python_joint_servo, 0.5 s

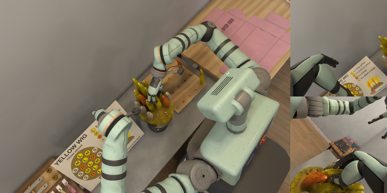R joints 100 42 -50 105 134 -82 19, 391 58 381, -8 9 -99, -6 99 9, 13, tips 13 27 104, 20 51 105, 4 54 105. L joints 132 92 -66 108 146 -125 92, 419 275 540, 0 0 -100, -100 0 0, 81, tips 13 10 103, 18 -89 104, 3 -90 105. Torso joints 189. Base. Camera 93 340 1302, 34 -26 -91, -78 -61 -12
right.servo_j([1.747, 0.738, -0.877, 1.834, 2.333, -1.436, 0.331])
right.gripper.move(0.013)
right.move_thumb(0.013, 0.027, 0.104)
right.move_index(0.020, 0.051, 0.105)
right.move_middle(0.004, 0.054, 0.105)
left.servo_j([2.297, 1.606, -1.145, 1.888, 2.557, -2.174, 1.609])
left.gripper.move(0.081)
left.move_thumb(0.013, 0.010, 0.103)
left.move_index(0.018, -0.089, 0.104)
left.move_middle(0.003, -0.090, 0.105)
torso.move(0.189)
base.move(0.000, 0.000, 0.000)

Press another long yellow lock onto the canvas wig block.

right.servo_j([1.764, 0.744, -0.873, 1.839, 2.347, -1.440, 0.344])
right.gripper.move(0.021)
right.move_thumb(0.013, 0.023, 0.103)
right.move_index(0.020, 0.056, 0.105)
right.move_middle(0.004, 0.057, 0.105)
left.servo_j([2.296, 1.607, -1.145, 1.889, 2.556, -2.172, 1.609])
